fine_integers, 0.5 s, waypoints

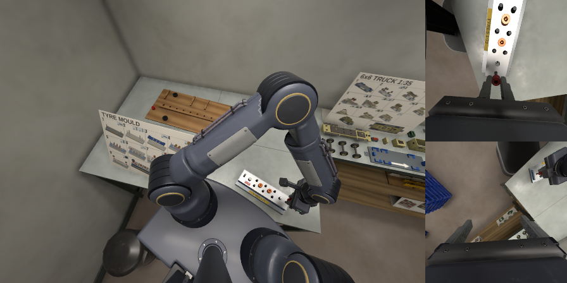R 331 -431 1157, 1 0 -100, 29 96 0, 110. L 294 -163 880, 0 0 -100, 100 8 0, 19. Base. Head 35 61. Camera 26 35 1577, 39 27 -88, 57 -82 0
33135,-43116,115731,4666,31007,6,11000,29379,-16304,87952,-21290,-23083,-79,1884,0,0,0,6032,10729

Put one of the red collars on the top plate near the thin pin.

33128,-43100,115738,4664,31007,-12,11000,29364,-16281,87028,-21288,-23079,-88,0,-3,-12,-1,6006,10711
